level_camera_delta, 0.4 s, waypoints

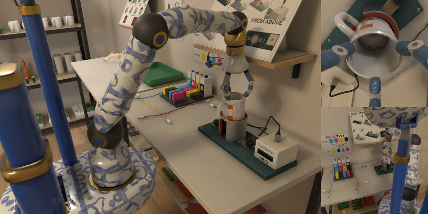R 254 357 842, 5 100 3, 75 -6 66, 63, tips 0 -38 146, 35 20 147, -35 21 146. Base. Camera 561, -2 43 90, 100 6 0

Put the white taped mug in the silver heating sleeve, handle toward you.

R502542502499500503485t500534484i456475473m543474474 B500500500
